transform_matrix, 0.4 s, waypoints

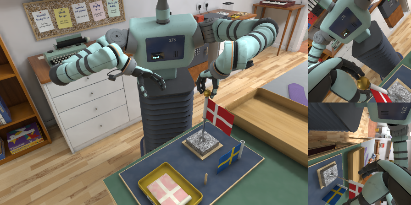R 419 -88 276, 57 39 -72, -61 79 -6, 70, tips 13 -2 105, 17 81 106, 3 81 105. L 473 98 280, 0 1 -100, 89 46 0, 31, tips 13 -17 104, 20 -61 105, 5 -61 105. Base. Camera 1079 -129 689, -82 4 -57, 10 99 -6
right matrix: -0.546 -0.610 0.574 0.419 -0.473 0.790 0.389 -0.088 -0.691 -0.059 -0.720 0.276; gripper: 0.070; thumb: 0.013 -0.002 0.105; index: 0.017 0.081 0.106; middle: 0.003 0.081 0.105
left matrix: -0.463 0.886 0.000 0.473 0.886 0.463 0.008 0.098 0.007 0.003 -1.000 0.280; gripper: 0.031; thumb: 0.013 -0.017 0.104; index: 0.020 -0.061 0.105; middle: 0.005 -0.061 0.105
base: 0.000 0.000 0.000

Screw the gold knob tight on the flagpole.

right matrix: -0.546 -0.610 0.575 0.419 -0.474 0.790 0.388 -0.088 -0.691 -0.061 -0.721 0.276; index: 0.017 0.081 0.105
left matrix: -0.977 0.212 -0.002 0.472 0.212 0.977 0.005 0.098 0.003 0.005 -1.000 0.281; gripper: 0.032; index: 0.020 -0.062 0.105; middle: 0.006 -0.062 0.105
base: 0.000 0.000 -0.001
